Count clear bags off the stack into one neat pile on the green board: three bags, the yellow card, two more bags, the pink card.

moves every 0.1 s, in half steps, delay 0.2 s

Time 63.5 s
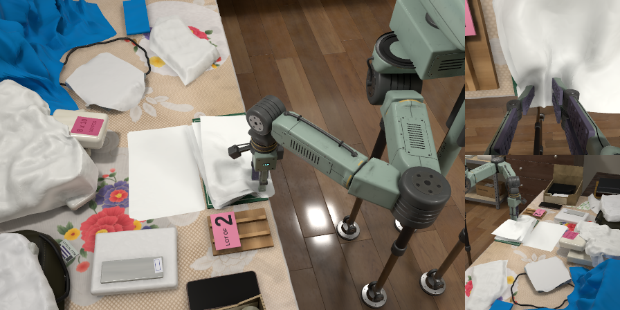C550 R520755440500600500490500599042e592696386

hold
hold
hold
R498480499
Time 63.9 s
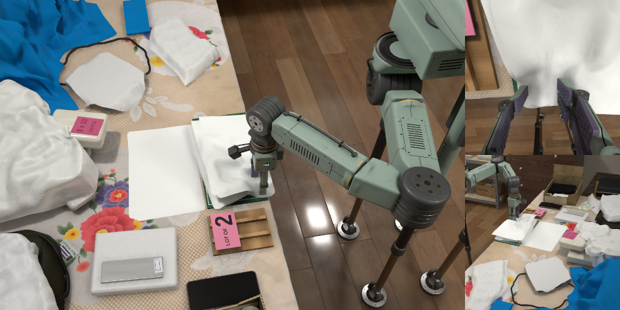C550 R520755441500600500490500599051e592696386

R497454497
R493428488499498504500e507462504
R488414476498498508517e518458503
R479412458498496514500e529470502
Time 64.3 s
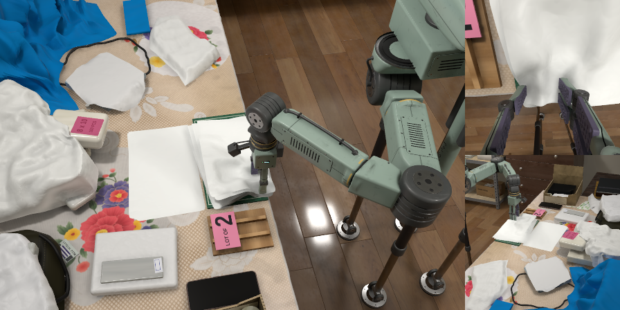C550 R519751440500600501490499599052e592694386

R470424444496496520528e535482502
R461444426497494524500e542498500
R454466414497494526528e538514498
R452494407495496524500e532528497
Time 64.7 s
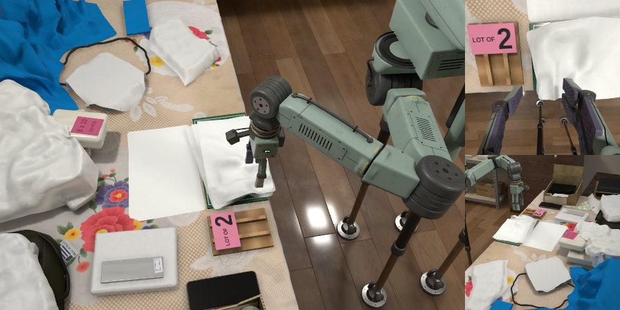C550 R515734432490599499487500599068e598687387

R455516412496496520524e524536496
R460540422499496512500e511536497
R468556437498498506510
R479558458
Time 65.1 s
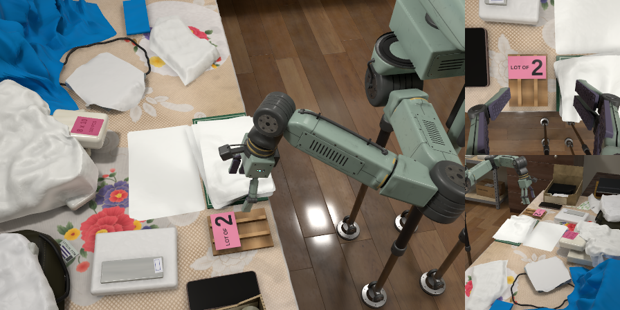C550 R505732412473596496483499599107e605694386

R489552480
R495530494
R500510500
hold
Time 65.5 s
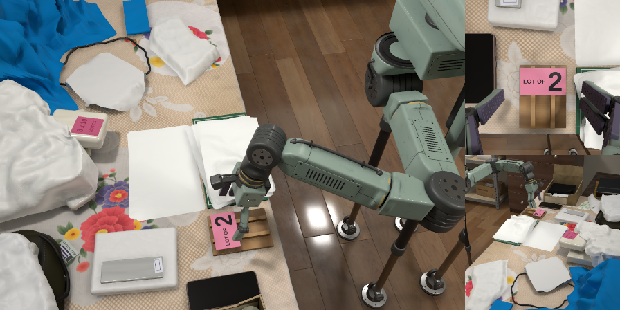C550 R501742404472596496483500599113e604700385

hold
R494514498
R488530499
R484544499
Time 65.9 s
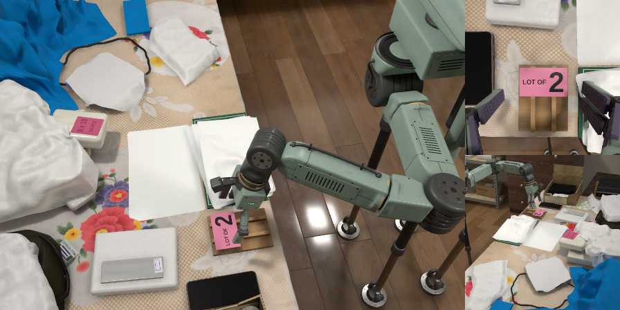C550 R501743404471596495483500599113e605700385

R485548500
R492542500e496518501
R496532499e500510500
R501518498
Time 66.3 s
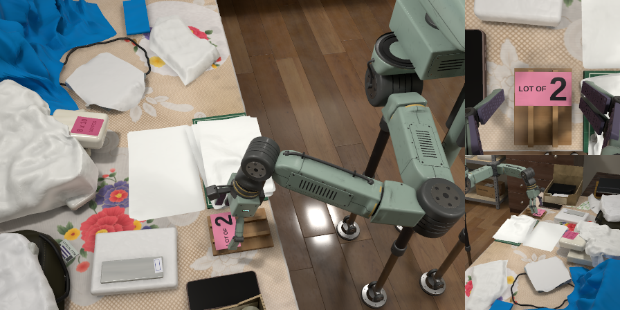C550 R498751404472596495483500599113e602705385

hold
hold
R500500500500500500485
hold
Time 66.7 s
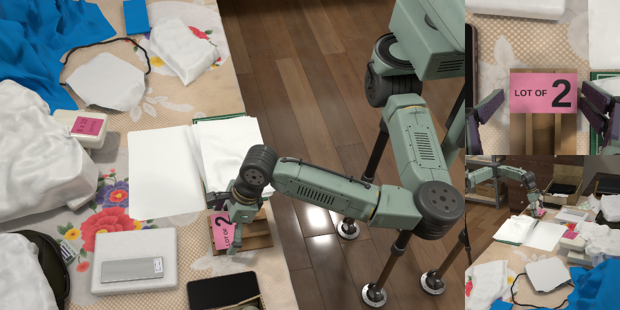C550 R497756404471596495483500599113e602706385

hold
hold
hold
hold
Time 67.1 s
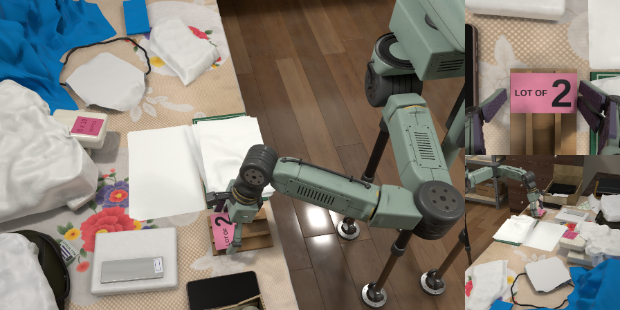C550 R497756404472596495483500599103e602706385

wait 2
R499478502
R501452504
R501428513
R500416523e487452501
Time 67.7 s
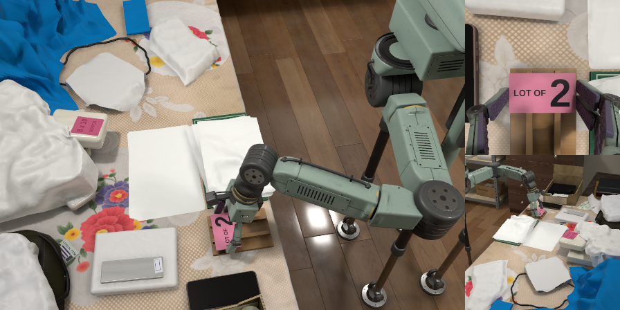C550 R497752404471596495483500599100e602704385

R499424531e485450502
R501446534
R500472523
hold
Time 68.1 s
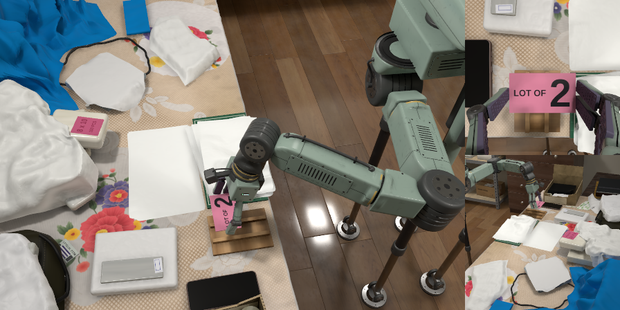C550 R497738408471596495483500598100e600696386

R499500502
hold
hold
hold
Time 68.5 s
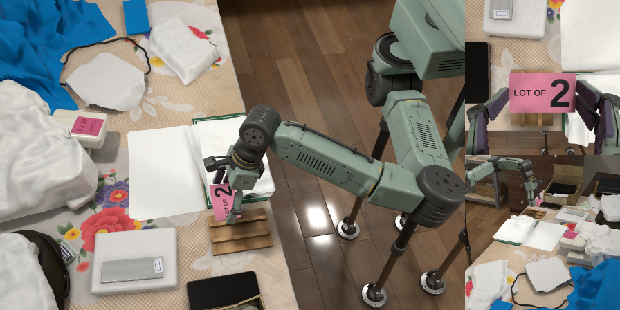C550 R497734411472596495483500599100e599694386

R502494521
R503488547
R503484570
R505486583e470476504
R506488593e463472506
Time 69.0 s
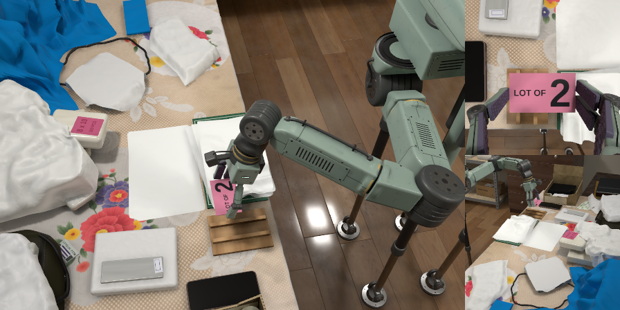C550 R498733416471596495483500598100e597694386

R507492598e454478508
R507500600501500496500e443478511
R507508598502500492500e433480514
R507522598503502490500e429486517
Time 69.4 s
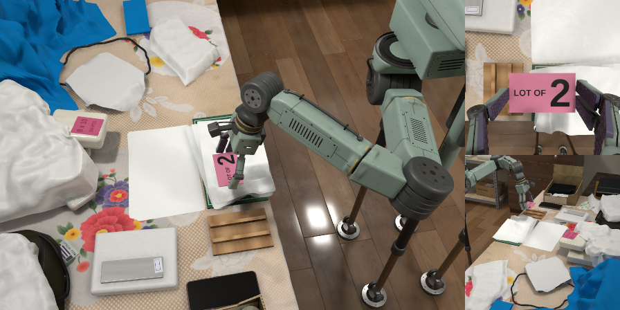C550 R499731435471596495483500598100e589689387

R506536593503502490500e426494520
R507556577503500490500e434506519
R506572560502500492500e446520516
R502576536e467530507
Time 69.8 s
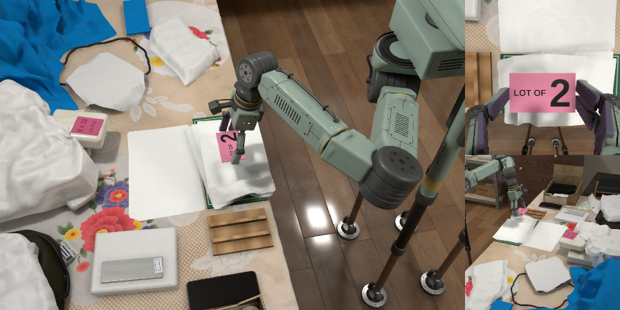C550 R501736458478597496483500599100e571686392

R501570517502500499500e482532503
R502556507502500499500
R501540502501500498513
R500520500500500500500
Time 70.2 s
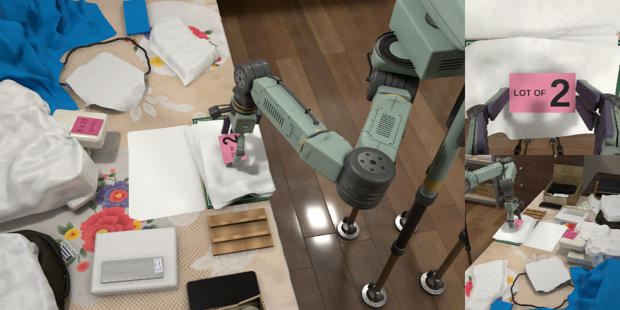C550 R501750464481598496483500599100e566690393

hold
hold
R500500500
hold
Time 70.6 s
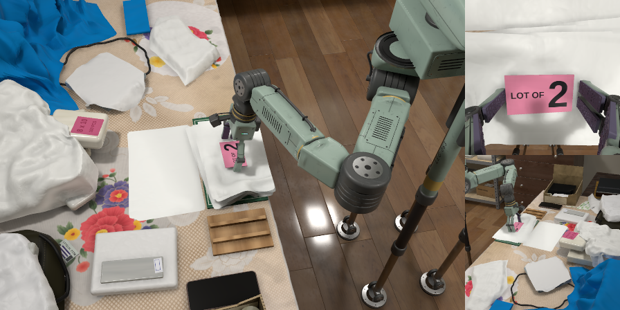C550 R501756465481598497483500598111e565693393

hold
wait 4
R504480501
R509458505
R521442512
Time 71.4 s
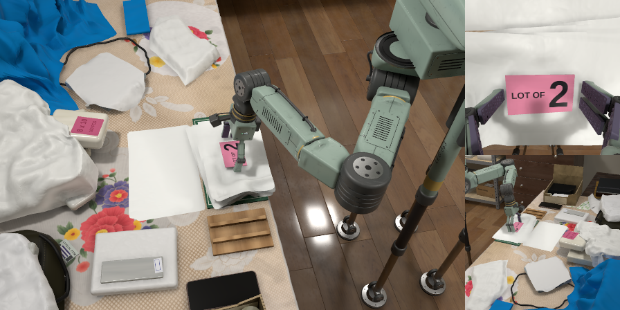C550 R502754465481598497483500598113e565692393

R538436521501502496500e505462506
R559444534501502488500e501462504
R574460540503502482500e493472509
R580484546504502478500e485486510
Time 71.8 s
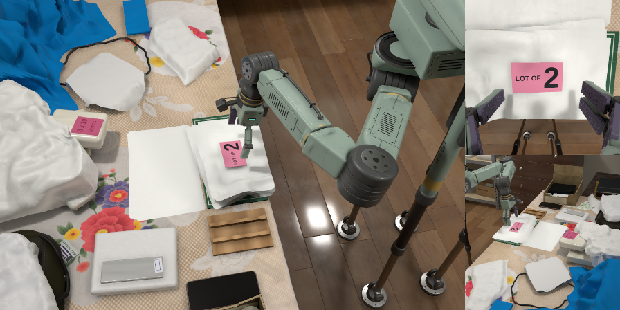C550 R509742469484599497484500599113e566685394

R582508547503504476500e476496512
R573536542502504480500e472512511
R561560534503502482500e475524507
R539576524e480534503
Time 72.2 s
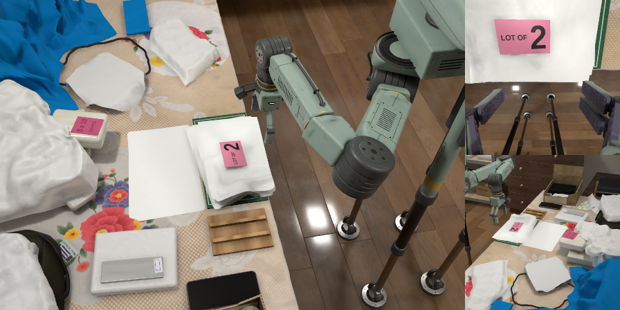C550 R526743478499600499486501599113e562684396

R521578512e488536499
R509568507e489534501
R499548502e494524498
R494524500e496512501
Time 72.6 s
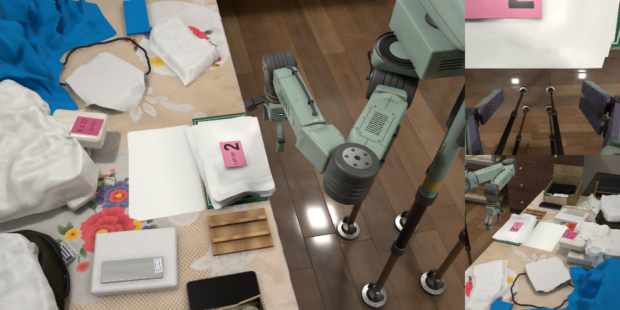C550 R532757482503600500486500599113e559690396

R488508497
R482500497
R478500496
R478500496
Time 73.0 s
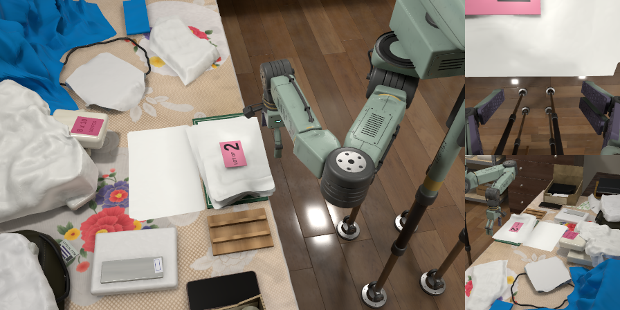C550 R530762481503600501486500599113e558693396

R480500496
R488500499
hold
hold
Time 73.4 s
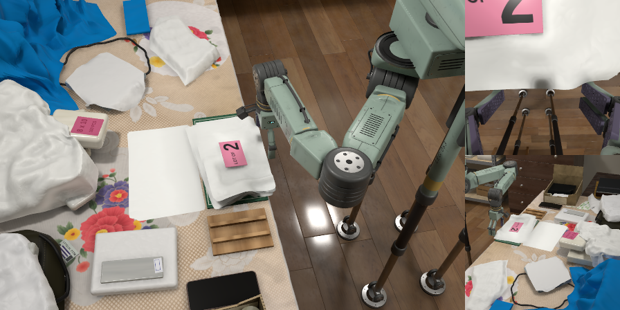C550 R525762481503600501486500599113e557693397

hold
R496500499500502500500
R490500499500504500500
R488500499
R490500499500502500500
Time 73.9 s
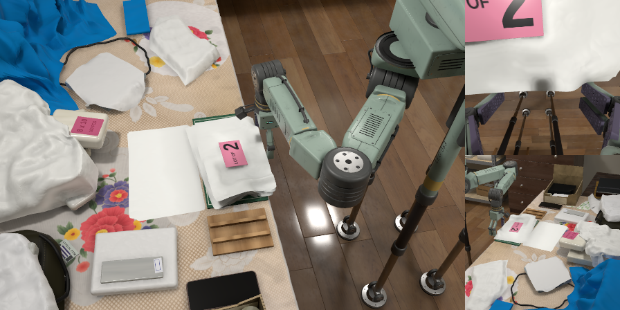C550 R524762481503600501487500599113e557694397

R494500498
hold
hold
hold
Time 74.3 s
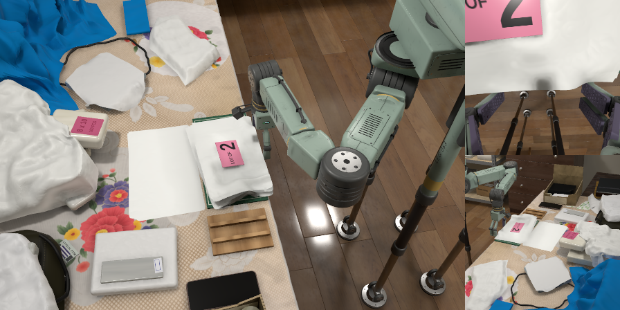C550 R523762480503600501488500599113e556694397

R514492502
R528480504
R526450503e513470498
R515424500e515454500
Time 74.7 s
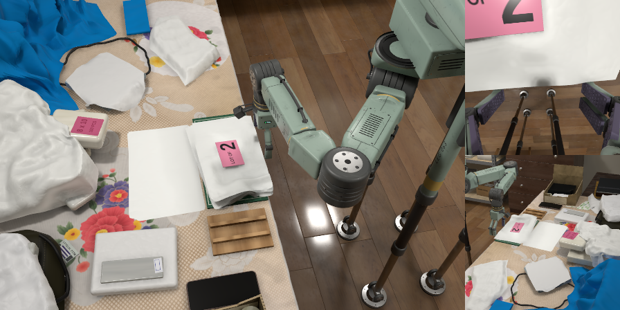C550 R525760481503600501488500599113e557694397

R495406496
R475400493500500500500
R461398491501498511500e513456504
R457402490500494521507e523454500
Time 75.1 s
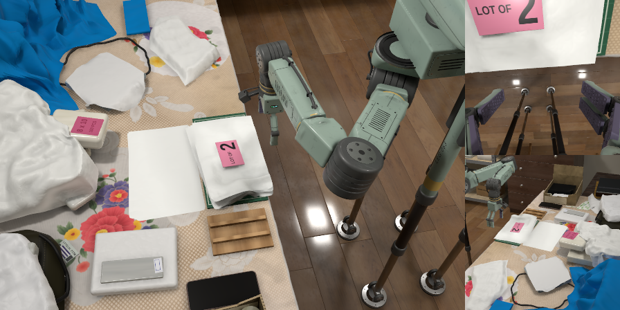C550 R526744480503600501488500599113e559686397

R456404487500492529500e527458500
R457410490500494529500e523464500
R465426492500496521500e516470503
R476448495501498511500
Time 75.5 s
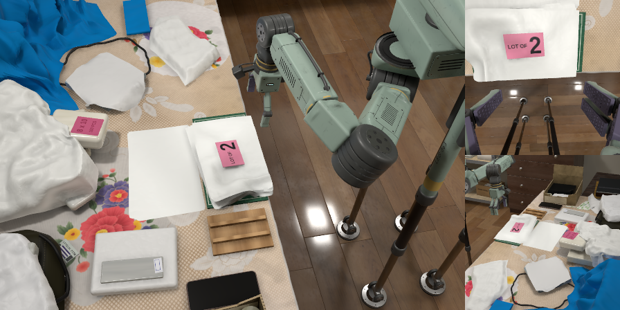C550 R518723478487599501485497599120e563677397

R486470498
hold
hold
R498500499
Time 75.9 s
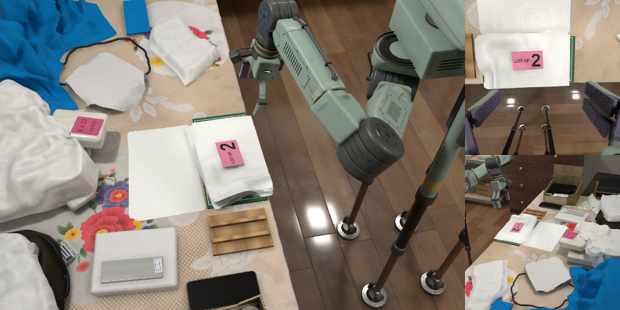C550 R513714477480598501484496599120e565673397

hold
hold
hold
hold
hold
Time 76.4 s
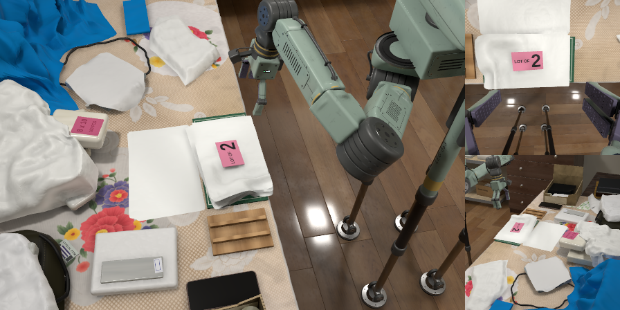C550 R513714477480598501484496599120e565673398

hold
hold
hold
hold
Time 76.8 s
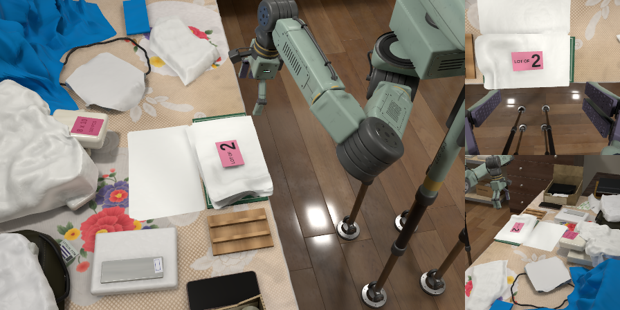C550 R513714477480598501484496599120e565673398

done
